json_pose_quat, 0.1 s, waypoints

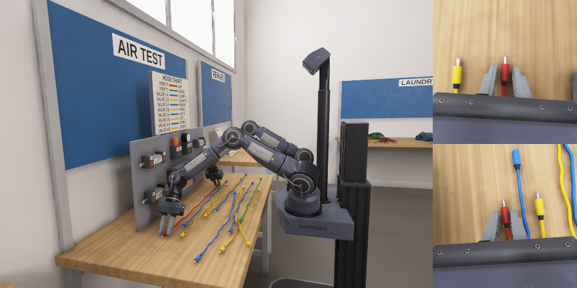R 590 -276 20, -3 -58 -82, -100 4 0, 17. L 607 413 16, 3 57 -82, 100 -4 0, 25. Base. Camera 98 1299 511, 30 -95 -14, -96 -29 -3
{"right": {"position": [0.590, -0.276, 0.020], "rotation": [0.219, 0.661, -0.687, 0.209], "gripper": 0.017}, "left": {"position": [0.607, 0.413, 0.016], "rotation": [0.205, -0.688, -0.661, -0.217], "gripper": 0.025}, "base": [0.000, 0.000, 0.000]}

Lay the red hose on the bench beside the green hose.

{"right": {"position": [0.590, -0.275, 0.019], "rotation": [0.218, 0.660, -0.687, 0.209], "gripper": 0.000}, "left": {"rotation": [0.208, -0.689, -0.660, -0.216], "gripper": 0.003}, "base": [0.001, 0.000, 0.000]}
